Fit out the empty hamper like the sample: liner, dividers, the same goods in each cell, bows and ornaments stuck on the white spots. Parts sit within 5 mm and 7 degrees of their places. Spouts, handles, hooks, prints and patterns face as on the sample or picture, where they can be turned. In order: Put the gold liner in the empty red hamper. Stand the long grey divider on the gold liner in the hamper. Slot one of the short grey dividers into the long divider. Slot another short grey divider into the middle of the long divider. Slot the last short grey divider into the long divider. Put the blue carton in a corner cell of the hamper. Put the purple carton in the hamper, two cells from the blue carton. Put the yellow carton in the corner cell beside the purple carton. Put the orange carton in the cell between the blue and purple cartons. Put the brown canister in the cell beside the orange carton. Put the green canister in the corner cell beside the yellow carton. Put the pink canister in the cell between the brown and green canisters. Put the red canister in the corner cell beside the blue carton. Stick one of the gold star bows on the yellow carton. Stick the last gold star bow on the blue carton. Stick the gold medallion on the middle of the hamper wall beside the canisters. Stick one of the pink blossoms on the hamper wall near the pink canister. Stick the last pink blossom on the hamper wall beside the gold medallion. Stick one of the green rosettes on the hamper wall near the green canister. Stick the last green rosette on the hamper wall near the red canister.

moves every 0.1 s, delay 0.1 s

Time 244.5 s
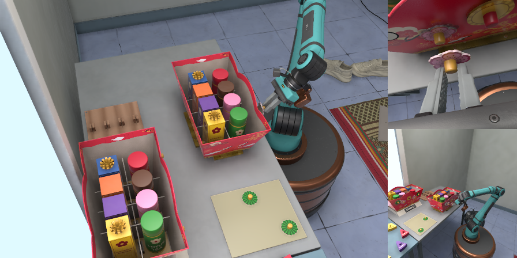C551 R562778506432571481473500596015

R480504558495500519500
R485504544497500512500
R489504532499501506500
R490504527500501503500
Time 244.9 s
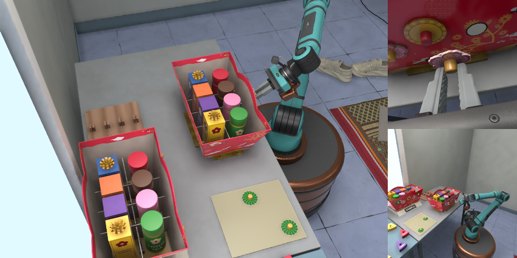C551 R556779523421557477473501596015

R490504524
R489504520
R489503515
R491502508
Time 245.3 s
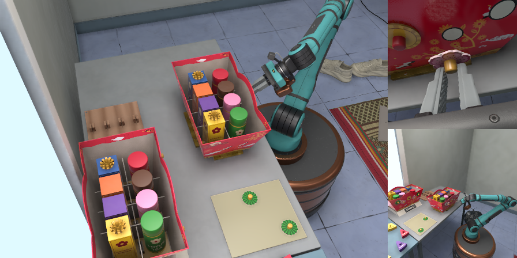C551 R553781529420556478473500596015

R494500504
hold
hold
hold
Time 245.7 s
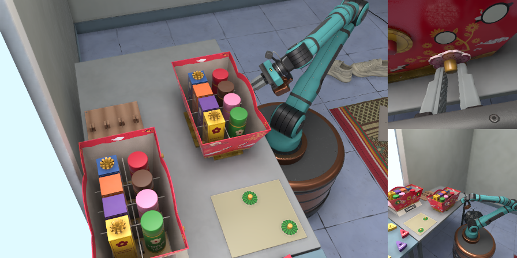C551 R552781531420556478473500596015

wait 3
R499501497
hold
R499501497
hold
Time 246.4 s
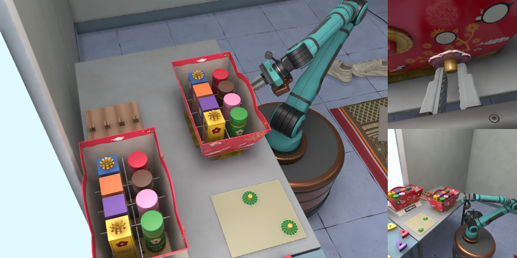C551 R552781530420556478474500596015

hold
R497500498
R493499497
R490499496
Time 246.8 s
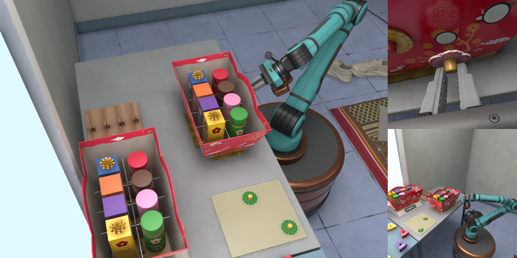C551 R551781530420556478473500596015

R488498495500500501500
R488498495
R488497496
R488497496
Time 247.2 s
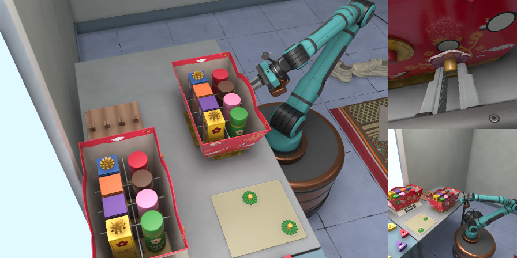C551 R547781529420556478473500596015

R488497496
R488498496
R489498496
R492498497
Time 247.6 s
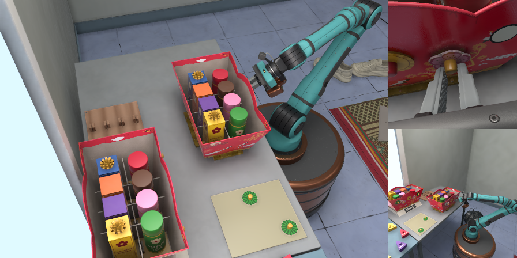C551 R544780528420555478473500596015

hold
hold
R499500500
hold
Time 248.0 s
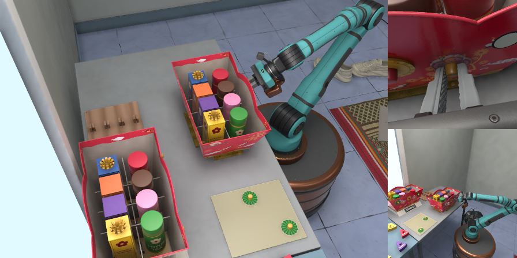C551 R543780527420555478473500596015

hold
hold
R499500499
R498500499
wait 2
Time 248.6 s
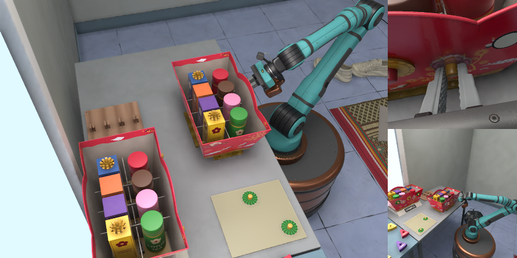C551 R543780527420555478473500596015

hold
R498500499500500500510
hold
hold
hold
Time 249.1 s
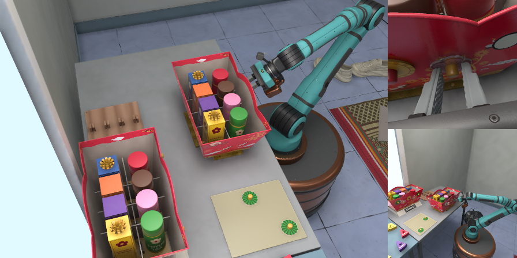C551 R543780527420555478473500596025

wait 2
R506498502
R513496504
R521495506
R524494506
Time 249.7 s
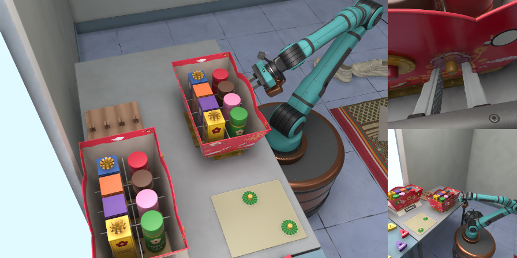C551 R546779528420555478473500596025

R524494506
R524494506500500499500
R522495504
R519496499
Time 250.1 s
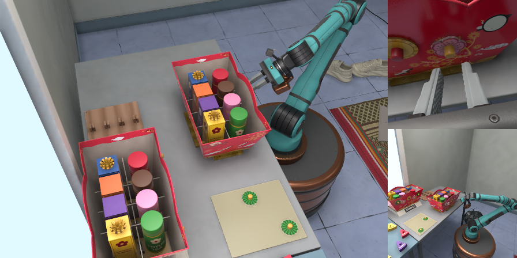C551 R554777531420556478474500596025

R516497493
R513498489
R513498487
R512498484
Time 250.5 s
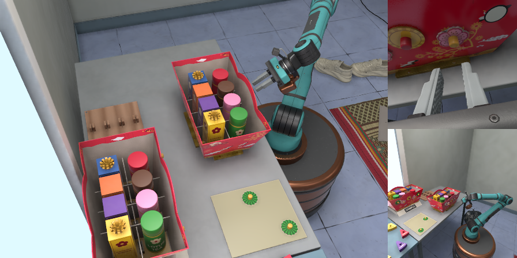C551 R558776529420556478474500596025

R513499474
R513499463
R513500453
R513500443
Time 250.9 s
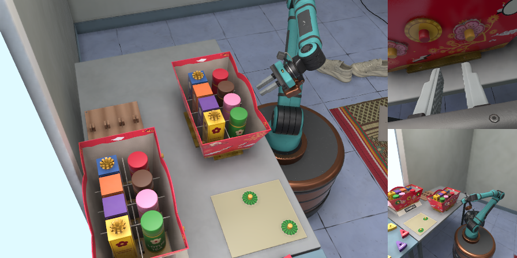C551 R562776520420556478474500596025

R512501434
R511502428
R510503425500500500504
R509504425
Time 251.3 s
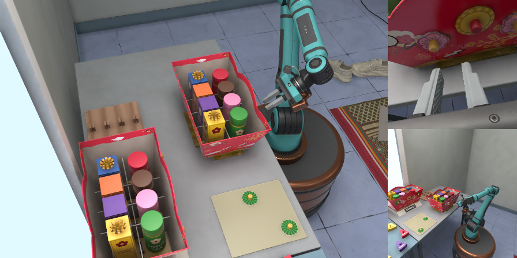C551 R565776499420556478474500597029

R508505425501500497500
R507506426503499490500
R508508426506499480500
R509510427508499470500
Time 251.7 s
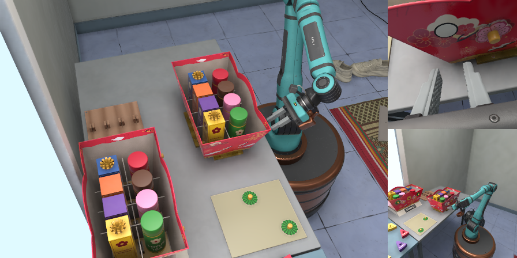C551 R567778476425563480474500597029

R510511427510500463500
R510512427511500459500
R510511428512500458500
R510511428511500457500
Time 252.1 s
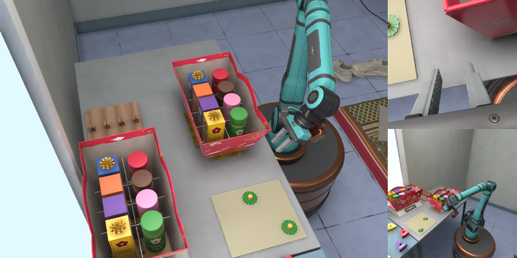C551 R570782453457590489474499597029

R510510428511500457500
R509509429511500456500
R508508429511500456500
R507507430512500456500
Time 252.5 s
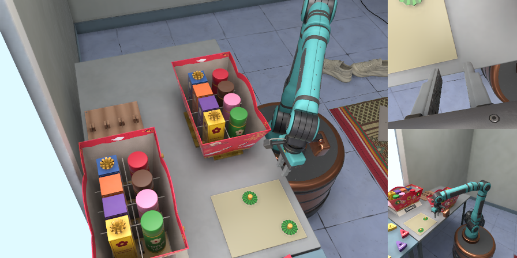C551 R573785430503600501474499597029

R506507431512500457500
R504507431512500457500
R502506432511500459500
R500507435509500465500
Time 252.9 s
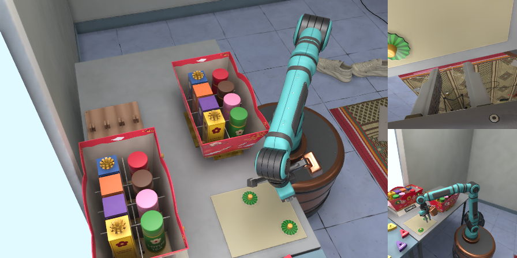C551 R574788408547587513474499597029

R499508441507500473500
R500509457504500483500
R501509473
R502506488
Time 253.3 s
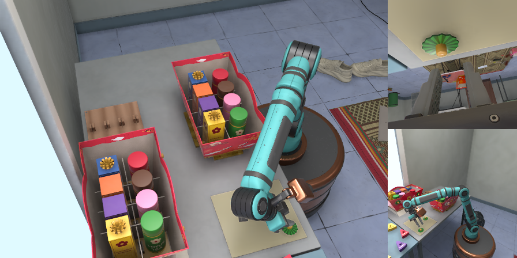C551 R573791391567572518474500596029

hold
R501501500500500500500
hold
hold
